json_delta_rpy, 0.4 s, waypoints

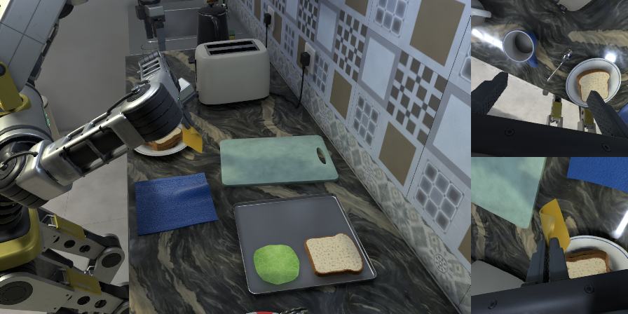R 454 -46 135, 36 7 -93, -92 -13 -37, 4. L 487 272 263, 0 0 -100, 0 -100 0, 110. Base. Camera 143 -919 718, 37 70 -61, 88 -48 -1

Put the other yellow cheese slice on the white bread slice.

{"right": {"position": {"x": -18.8, "y": 150.3, "z": 1.5}, "rotation": {"roll": -0.3, "pitch": -3.3, "yaw": 15.7}}, "left": {"position": {"x": -0.1, "y": 0.1, "z": 0.0}}, "base": {"forward": 0.0, "left": -0.1, "turn_left": 0.0}}
